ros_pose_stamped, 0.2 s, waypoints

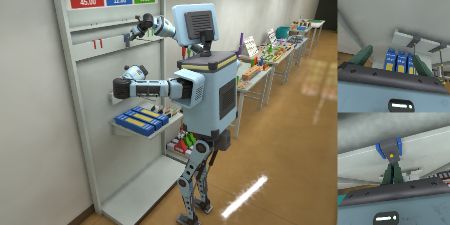R 617 4 616, 76 0 -65, 1 -100 0, 6. L 519 202 334, 77 0 -64, 1 -100 1, 110. Base. Camera -658 1318 961, 52 -72 -46, -81 -58 0
right_pose: {position: {x: 0.6174, y: 0.0035, z: 0.6157}, orientation: {x: -0.908, y: -0.004, z: -0.418, w: 0.001}}
right_gripper: {position: 0.0057}
left_pose: {position: {x: 0.5191, y: 0.2020, z: 0.3342}, orientation: {x: 0.907, y: 0.006, z: 0.422, w: 0.002}}
left_gripper: {position: 0.1100}
base: {forward: 0.0000, left: 0.0000, turn_left: 0.000}

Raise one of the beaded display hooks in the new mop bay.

right_pose: {position: {x: 0.6175, y: 0.0035, z: 0.6147}, orientation: {x: -0.909, y: -0.005, z: -0.417, w: 0.001}}
right_gripper: {position: 0.0272}
left_pose: {position: {x: 0.5191, y: 0.2020, z: 0.3340}, orientation: {x: 0.907, y: 0.006, z: 0.422, w: 0.002}}
base: {forward: -0.0001, left: -0.0002, turn_left: 0.000}
